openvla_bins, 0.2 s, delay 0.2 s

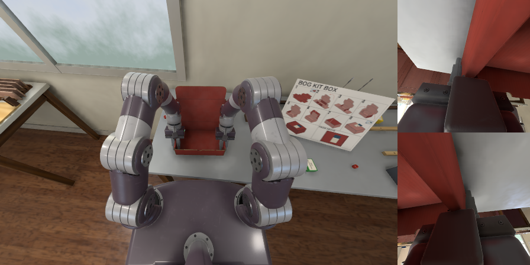R 133 84 768, -1 82 58, 100 1 -1, 13. L -121 79 761, -1 85 53, 100 2 -1, 14. Base. Head 0 57. Camera 714, 0 -55 -84

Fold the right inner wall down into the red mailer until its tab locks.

128 128 128 128 128 128 19 128 128 128 127 127 127 29 128 128 128 128 128
